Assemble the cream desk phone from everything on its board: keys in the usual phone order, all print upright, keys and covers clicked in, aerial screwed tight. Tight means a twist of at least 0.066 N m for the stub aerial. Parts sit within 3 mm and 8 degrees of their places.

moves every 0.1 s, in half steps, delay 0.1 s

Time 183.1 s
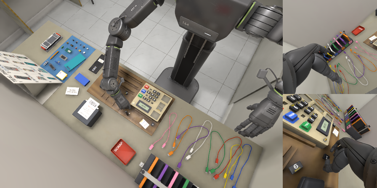C569 R468719317498600501565502424016t514519591i514560592m506536562r492534554l482533549e467650400 L586631275500600500559500581081t513510603i518411604m503410605r489410602l476412586e670607313

R498440502500530498500e469468529
R501452504500550498500
R499458504500572498500
R501460504500588498500
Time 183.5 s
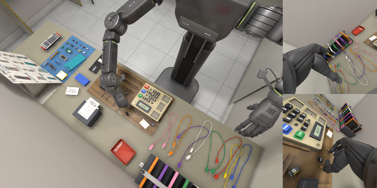C569 R468710317498600502554502416018t514518591i514561591m506536562r492534556l482533550e462645405 L586631275500600500559500581081t513510603i518411604m503410605r489410602l476412586e670607313

R501472504498598498500
R501490504498604498500
R501512504496606499500
R498526500496606499500
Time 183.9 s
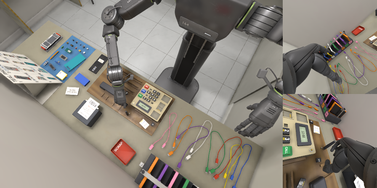C569 R468706318499600503504503400018t514518591i514561591m506536562r492534556l482533550e459643411 L586631275500600500559500581081t513510603i518411604m503410605r489410602l476412586e670607313

R498536500496604501500
R498538500496600501500
R498536502498586502500
R501530504498570502500
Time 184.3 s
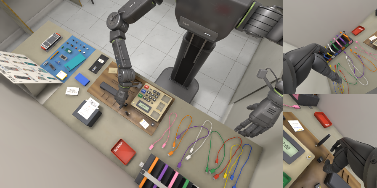C569 R468711317501600501448502414018t514518591i514561591m506536562r492534556l482533550e465652410 L586631275500600500559500581081t513510603i518411604m503410605r489410602l476412586e670607313

R501520504498546502500
hold
hold
hold
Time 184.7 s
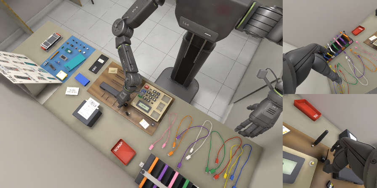C569 R468715317500600500424500435018t514518591i514561591m506536562r492534556l482533550e470657407 L586631275500600500559500581081t513510603i518411604m503410605r489410602l476412586e670607313

hold
R498506502502492500500
R498516502502486500500
R497528505
